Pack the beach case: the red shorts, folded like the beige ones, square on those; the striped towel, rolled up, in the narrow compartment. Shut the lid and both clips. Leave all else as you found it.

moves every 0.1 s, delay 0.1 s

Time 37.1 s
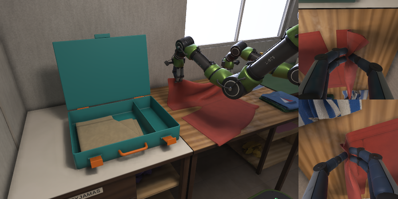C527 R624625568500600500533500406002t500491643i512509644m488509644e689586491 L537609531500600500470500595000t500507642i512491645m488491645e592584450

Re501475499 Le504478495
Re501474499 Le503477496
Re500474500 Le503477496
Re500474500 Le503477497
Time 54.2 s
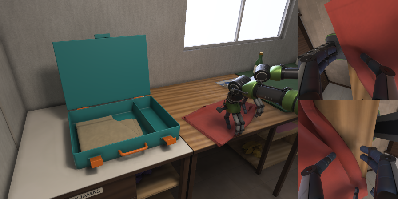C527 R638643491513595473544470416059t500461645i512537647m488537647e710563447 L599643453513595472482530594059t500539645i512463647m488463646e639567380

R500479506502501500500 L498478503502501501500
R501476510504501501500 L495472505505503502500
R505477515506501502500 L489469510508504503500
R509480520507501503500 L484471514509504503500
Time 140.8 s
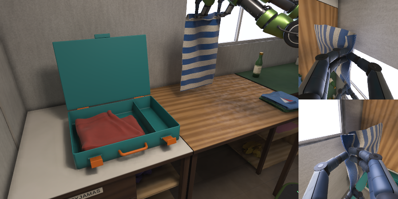C527 R597519564467574558537567435000t500492642i512509644m488509644e701518496 L561519543473574561469433568000t500507643i512492644m488492645e639528445

hold
hold
hold
hold
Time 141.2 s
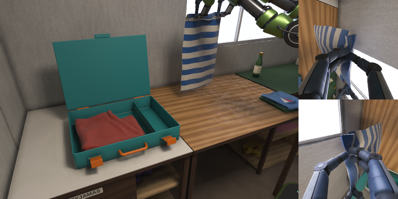C527 R597519564467574558537567435000t500492642i512509644m488509644e701518496 L561519543473574561469433568000t500507643i512492644m488492645e639528445

hold
hold
hold
hold
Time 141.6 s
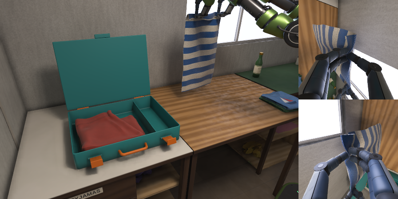C527 R597519564467574558537567435000t500492642i512509644m488509644e701518496 L561519543473574561469433568000t500507643i512492644m488492645e639528445

hold
hold
hold
hold
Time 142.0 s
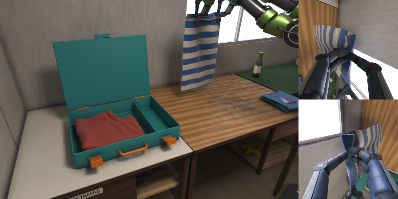C527 R597519564467574558537567435000t500492642i512509644m488509644e701518496 L561519543473574561469433568000t500507643i512492644m488492645e639528445

hold
hold
hold
hold
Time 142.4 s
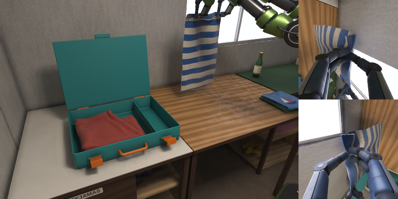C527 R597519564467574558537567435000t500492642i512509644m488509644e701518496 L561519543473574561469433568000t500507643i512492644m488492645e639528445

hold
hold
hold
hold
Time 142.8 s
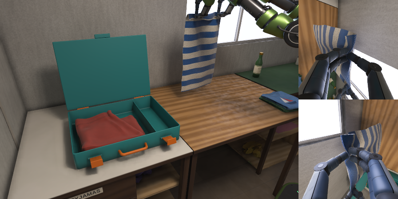C527 R597519564467574558537567435000t500492642i512509644m488509644e701518496 L561519543473574561469433568000t500507643i512492644m488492645e639528445

hold
hold
hold
hold
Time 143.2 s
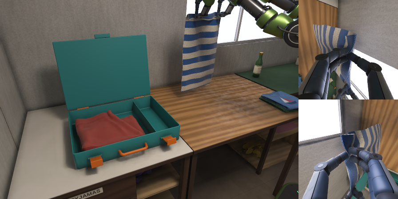C527 R597519564467574558537567435000t500492642i512509644m488509644e701518496 L561519543473574561469433568000t500507643i512492644m488492645e639528445

hold
hold
hold
hold
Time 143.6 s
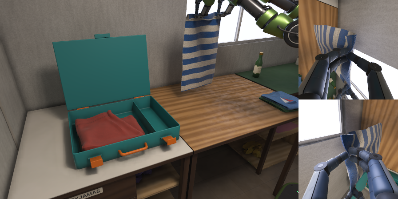C527 R597519564467574558537567435000t500492642i512509644m488509644e701518496 L561519543473574561469433568000t500507643i512492644m488492645e639528445

hold
hold
hold
hold
hold
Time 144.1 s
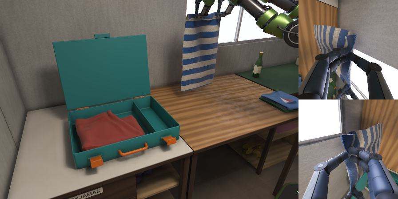C527 R597519564467574558537567435000t500492642i512509644m488509644e701518496 L561519543473574561469433568000t500507643i512492644m488492645e639528445

hold
hold
hold
R502500504 L501500505
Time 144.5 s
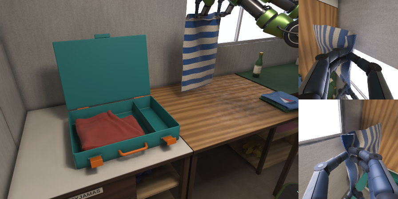C527 R597519564467574558537567435000t500492642i512509644m488509644e701518496 L561519543473574561469433568000t500507643i512492644m488492645e639528445

R501502508501502500500 L499502511501501500500
R500505514501503501500 L497504520501502501500
R498508519502504501500 L494507526502503501500
R497512525503506501500 L492511533503505502500
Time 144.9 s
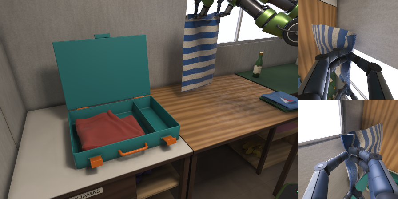C527 R597520567467574559535567435000t500492642i512509644m488509644e700517497 L560520546473574562470433568000t500507643i512492644m488492645e639526447

R495516528503507502500 L490515537503506502500
R494523529503506502500 L490523536503505501500
R493530526502504501500 L491529531502503501500
R497536515500502500500 L496536516500501500500
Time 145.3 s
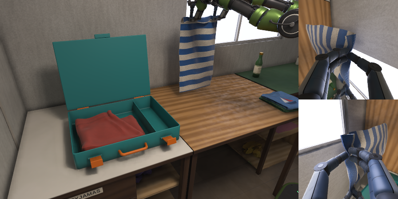C527 R594525576471571564529570435000t500492642i512509644m488509644e697512500 L556525559476572565475430567000t500507643i512492644m488492645e635519452

R502539501498501499500 L502539501499500500500
R509538485497500499500 L509538485497500499500
R514535474497500499500 L513535474497500499500
R516533469496500499500 L515533468496500499500
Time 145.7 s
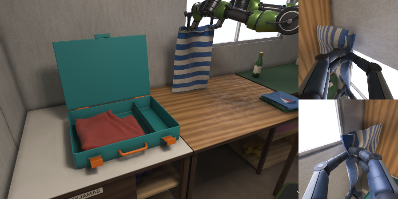C527 R593539579473572563529569434000t500492642i512509644m488509644e696510501 L555539562477573565476431568000t500507643i512492644m488492645e635519453

R516533468495500498500 L516533467495500499500
R515534469494500497500 L516534469494500498500
R515534470494500497500 L515534470494500498500
R515534470495500498500 L515534470495500498500
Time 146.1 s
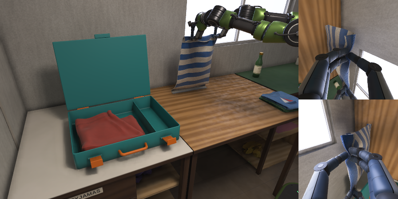C527 R598551568474576559530565430000t500492642i512509644m488509644e701519496 L560551551478576561474435572000t500507643i512492644m488492645e640528445

R515534468495500498500 L515533469495500499500
R516534468496500498500 L515534468495500499500
R516534468496500498500 L515534468495501498500
R516535469495500498500 L515534469496500498500
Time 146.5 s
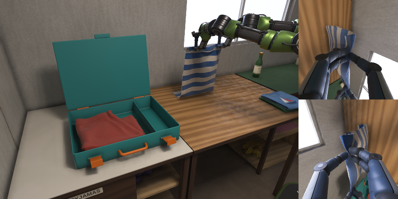C527 R603564557477581554532559426000t500492642i512509644m488509645e706526491 L564564540480580556473441576000t500507643i512492645m488492645e646536438

R515535470495500498500 L514534470496500498500
R514536471495500498500 L514536471495500498500
R513537473496500498500 L514537472495500499500
R513537473496500498500 L514538473495500499500
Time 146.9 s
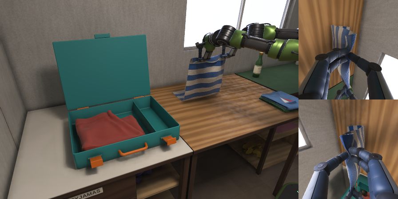C527 R608577546478584550534554423000t500492642i512509644m488509645e711530487 L569577529482584552472445579000t500507643i512492645m488492645e651541431

R513537473496500499500 L513538473495500499500
R514538473495500499500 L513538473496500498500
R513539473495500498500i500487494 L513538473496500498500
R513539474495500498500 L513539474496500498500
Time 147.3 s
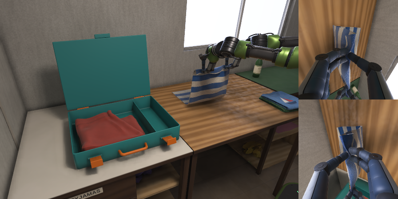C527 R612591536480587546535550421000t500492642i512509644m488510645e714533484 L573591519483587547471450582000t500507643i512492645m488492645e656544426

R512538475496500498500 L512538476495500499500
R511535478496500499500 L511535478496500499500
R509530482497500499500 L509529482497500499500
R507522486497500499500 L508523486497500499500
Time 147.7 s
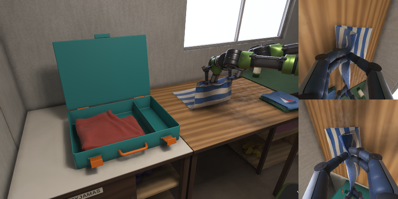C527 R616604527482589541536545418000t500492642i512509644m488510645e714534481 L577604511485589542470455584000t500507643i512492645m488492645e660547422

R506516490 L506517490
R505509494 L504509494
Li500514494
hold
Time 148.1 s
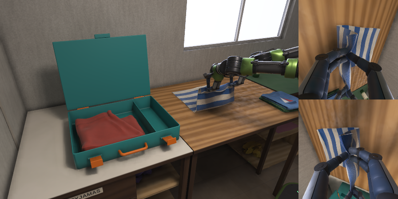C527 R618612523483591539536543417000t500492642i512509644m488510645e712533480 L579612507486591540470458585000t500507643i512492645m488492645e661547421

hold
hold
hold
R501498500
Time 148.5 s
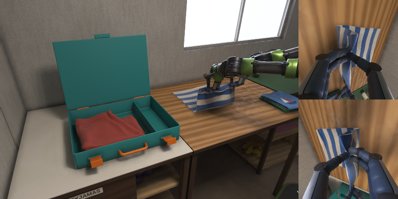C527 R618612523483591539536542417000t500492642i512509644m488510645e712533480 L579612506486591540470458585000t500507643i512492645m488492645e661547420

R501498501 L500499500
hold
hold
R501499500
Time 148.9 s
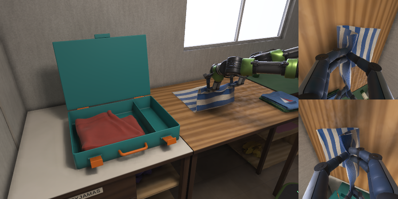C527 R618612523483591539536542417000t500492642i512509644m488510645e712533480 L579612506486591540470458585000t500507643i512492645m488492645e661547421

hold
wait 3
L502498500
Re502506500 Le500504500
R502498500e504511500
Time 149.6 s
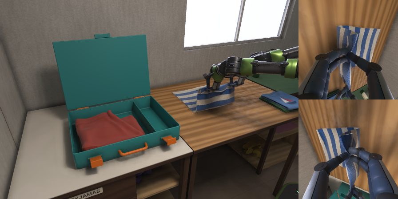C527 R617612523483591539536542417000t500492642i512509644m488510645e712532480 L579612506486591540470458585000t500507643i512492645m488492645e661547421

Re506514500 Le500510500
Re505514500 L501498500e500511500
Re505516500 Le500512500
Re505518500 Le501515499
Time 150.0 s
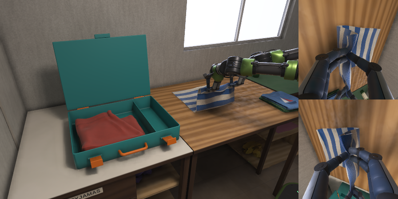C527 R618612523483591539536542417000t500492642i512509644m488510645e714537480 L579612506486591540470458585000t500507643i512492645m488492645e662550420

Re506520500 Le501517499
Re505521500 Le501518499
Re505523500 Le501519499
Re505524500 Le501521500
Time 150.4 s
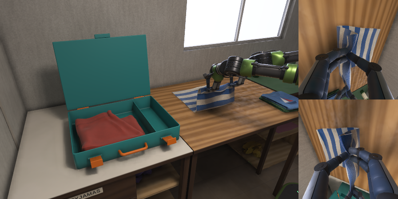C527 R618612523483591539536542417000t500492642i512509644m488510645e717544480 L579612506486591540470458585000t500507643i512492645m488492645e662556420

Re505525500 Le500522500
Re504526500 Le500523500
Re503526500 L501497500e499524500
Re502527500 Le499525501
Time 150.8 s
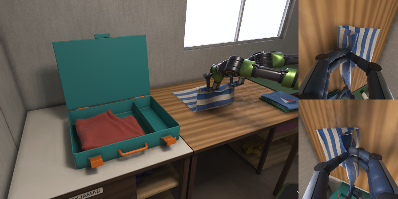C527 R618612523483591539536542417000t500492642i512509644m488510645e719553479 L579612506486591540470458585000t500507643i512492645m488492645e663564419

Re502527500 Le498525501
Re501526500 Le498525502
Re500525500 Le497524502
Re499525500 Le497524502
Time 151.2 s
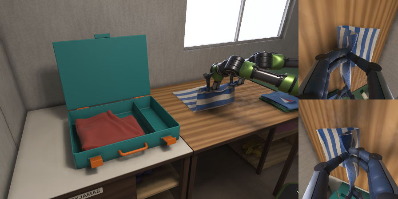C527 R618611523483591539536542417000t500492642i512509644m488510645e720563479 L579611506486591540470458585000t500507643i512492645m488492645e663573419

Re499525501 Le496524503
Re498525501 Le496524503
Re497524501 Le495524503
Re497524501 Le495524503
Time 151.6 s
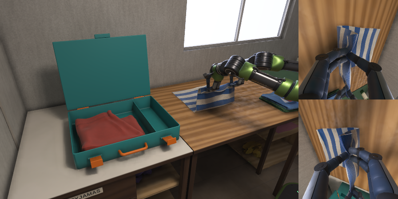C527 R618612523483591539536542417000t500492642i512509644m488510645e720572479 L579611506486591540470458585000t500507643i512492645m488492645e662582420

Re496523501 Le495524504
Re496523501 Le494523504
Re495522501 L501499500e494523505
Re495522501 Le493522505
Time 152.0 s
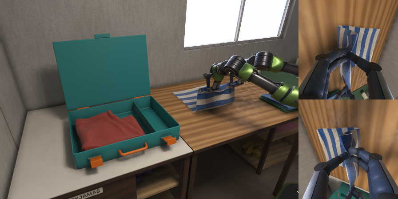C527 R618611523483591539536542417000t500492642i512509644m488510645e719581479 L579611506486591540470458585000t500507643i512492645m488492645e661590421

Re494521501 Le493522505
Re494521501 Le493522505
Re493521501 Le492522505
Re493521501 Le492522506
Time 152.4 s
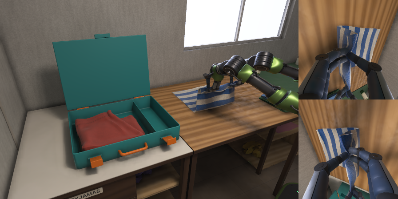C527 R618611523483591539536542417000t500492642i512509644m488510645e718588479 L579612506486591540470458585000t500507643i512492645m488492645e659598422

Re493521501 Le491521506
Re493519501 Le491520506
Re493516501 Le492517506
R501499500e494513501 L502499500e493514505
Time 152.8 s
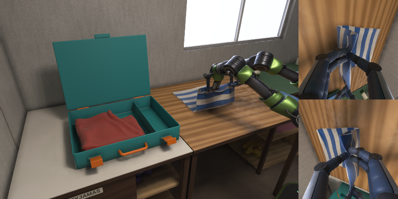C527 R618612523483591539536542417000t500492642i512509644m488510645e715596480 L579612506486591540470458585000t500507643i512492645m488492645e656606424

Re495511501 L502500499e494512504
Re496509501 Le495510504
Re496508501 Le495508503
hold
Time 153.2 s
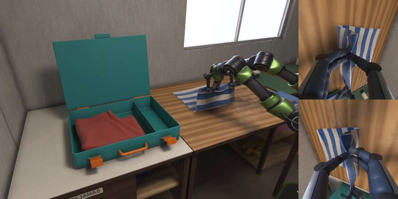C527 R618611523483591539536542417000t500492642i512509644m488510645e714601480 L579612506486591540470458585000t500507643i512492645m488492645e654611426

Re497505501 Le497505503
R502500500 L501500500
hold
hold
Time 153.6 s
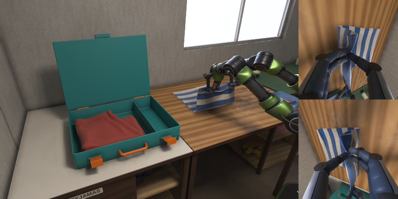C527 R618612523483591539536542417000t500492642i512509644m488510645e713603480 L579612506486591540470458585000t500507643i512492645m488492645e653613426

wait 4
L502499500
hold
hold
R502503497499500500500 L502503498499500500500
R503508495 L503508495
R505515491497500499500 L505515492497500499500
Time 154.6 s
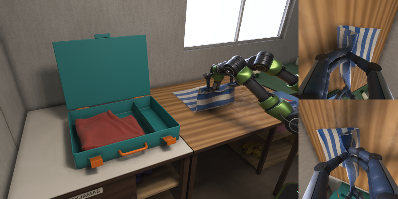C527 R618612523483591539536542417000t500492642i512509644m488510645e713603480 L579612506486591540470458586000t500507643i512492645m488492645e653613426

R506519490497500499500 L506519489497500499500
R506519490497500499500 L506518490497500499500
R505516492498500499500 L505515492497500499500
R503509495 L503508495
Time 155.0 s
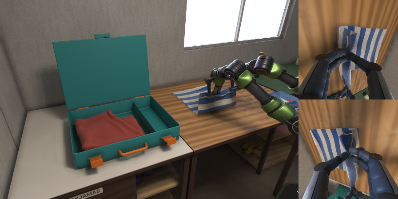C527 R619618520484592536536539415000t500492642i512509644m488510645e715604479 L580618503487592537469461587000t500507643i512492645m488492645e656614424

L502503498
R501500499499500500500
hold
hold
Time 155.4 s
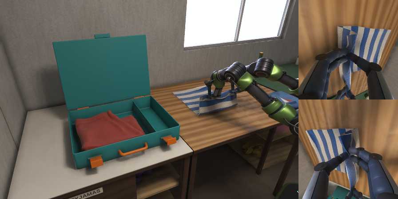C527 R620620519485593535537538415000t500493642i512509644m488510645e716605479 L581620502488593535469463587000t500507643i512492645m488492645e656615423

hold
B496501500
B485504500
B469507500
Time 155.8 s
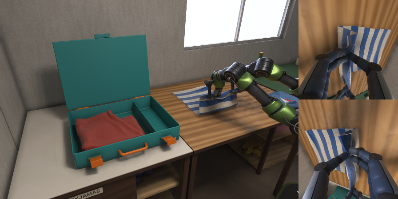C527 R620621519485593534537537415000t500493642i512509644m488510645e716605478 L581621502488593535469463588000t500507643i512492645m488492645e657615423

B456510500
L504496494501500501500 B448512500
B447512500
B453511500
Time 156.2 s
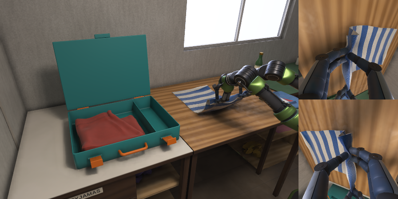C527 R628620503485593534537537415000t500493642i512509644m488510645e724605463 L589620486488593535469463587000t500507643i512492645m488492645e665615407

B465508500
B481505500
hold
hold
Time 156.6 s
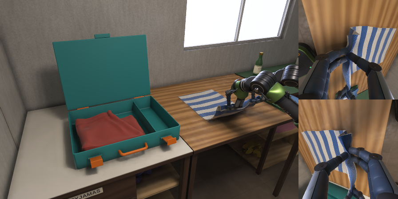C527 R636620488485593535537538415000t500493642i512509644m488510645e731605449 L597620471487593536469462587000t500507643i512492645m488492645e672615393

hold
hold
hold
hold
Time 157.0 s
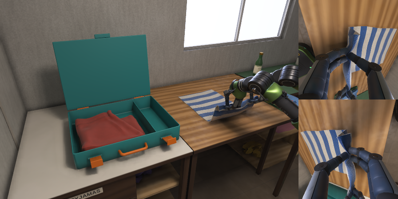C527 R635621490485593534537537415000t500493642i512509644m488510645e731605449 L596621473488593535469463588000t500507643i512492645m488492645e672615394

hold
hold
hold
hold
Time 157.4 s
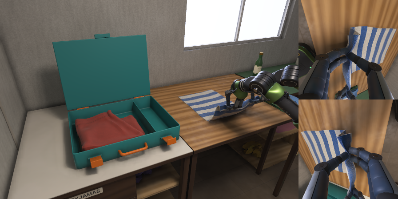C527 R635620489485593534537537415000t500493642i512509644m488510645e731605449 L596621472487593535469463587000t500507643i512492645m488492645e672615393

hold
hold
hold
R501502498499500500500 L501502498499500500500
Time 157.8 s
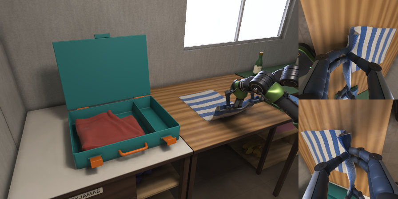C527 R635620489485593534537537415000t500493642i512509644m488510645e731605449 L596620472487593535469463587000t500507643i512492645m488492645e672615393

R502506496498500499500 L502505496498500499500
R502510492496500498500 L503510492496500499500
R503514489495500498500 L503514489495499498500
R504518485493500497500 L504518486493499497500
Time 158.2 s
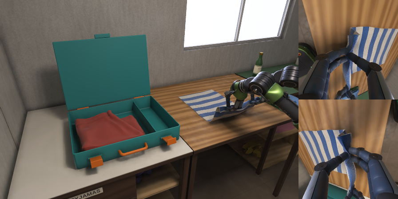C527 R635622488486594532537535414000t500493642i512509644m488510645e731605449 L596622471488594533469465588000t500507643i512492645m488492645e673615393

R505522483491500496500 L505521484491499497500
R506524482490500496500 L506523482489499497500
R506524482489500496500 L507524482489499496500
R508525481488500495500 L507524482488499496500
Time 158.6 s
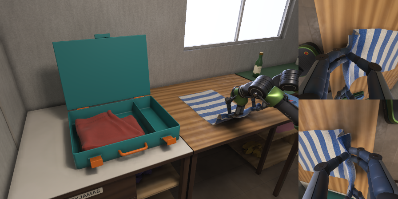C527 R636630482490597523538525411000t500493642i512509644m488510645e732605448 L598630465491597524467475591000t500506643i512492645m488492645e674616392

R508524482488500495500 L508523482487499495500
R508521483488500495500 L508521483488499496500
R507518486489500496500 L507517486489499496500
R506513489491500497500 L506513489491499497500
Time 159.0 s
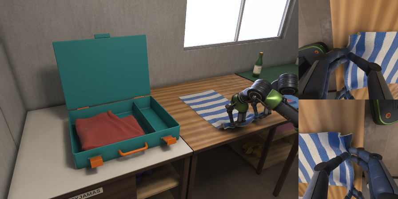C527 R639639475496600509539510409000t500493642i512509644m488510645e732605449 L600638459497600509464490593000t500506642i512492645m488492645e675616392

R505509492494500497500 L505509492493499498500
R503505495496500498500
L502502497
hold
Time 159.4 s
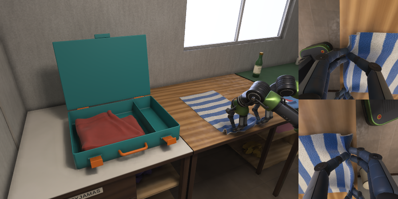C527 R640643472500600500540500408000t500493642i512509644m488510645e732605449 L602643455499600500463500593000t500506642i512492645m488492645e675616392

hold
hold
R501499503 L500500503499500499500
R499500505499500500500 L499501506
R498502509497500499500 L498502510497499498500
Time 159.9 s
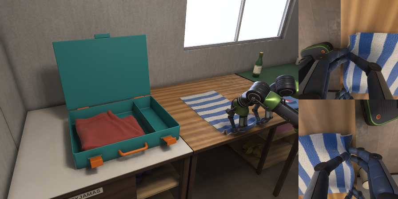C527 R640643472500600500540500408000t500493642i512509644m488510645e732605449 L601643455500600500463500593000t500506642i512492645m488492645e675616392

R497504512496500499500 L497504512496498498500
R497507513496500499500m500485493 L496506513496498498500
R497509512497500499500 L497508512497498499500
R498509508 L498508509
